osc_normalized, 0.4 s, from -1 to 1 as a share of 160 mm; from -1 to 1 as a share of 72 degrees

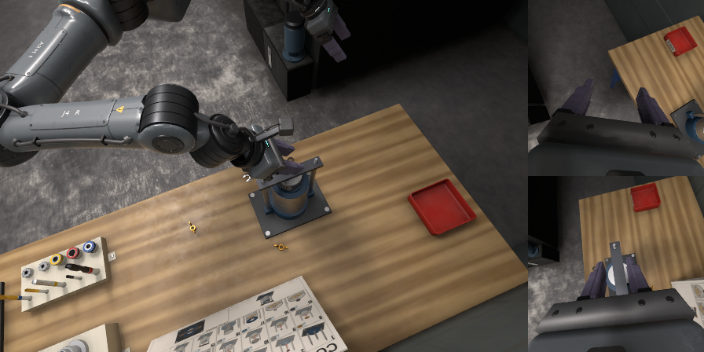R 437 -458 281, 54 34 -77, 54 -84 0, 38. L 515 -61 244, 64 -3 -77, -5 -100 0, 77. Base. Camera 474 -744 821, -15 40 -90, 98 20 -7

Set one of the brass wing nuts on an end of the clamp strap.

[0.002, 0.002, 0.002, 0.000, 0.000, 0.000, 0.20, 0.000, 0.000, 0.000, 0.000, 0.000, 0.000, -0.64, 0.007, 0.011, -0.006]
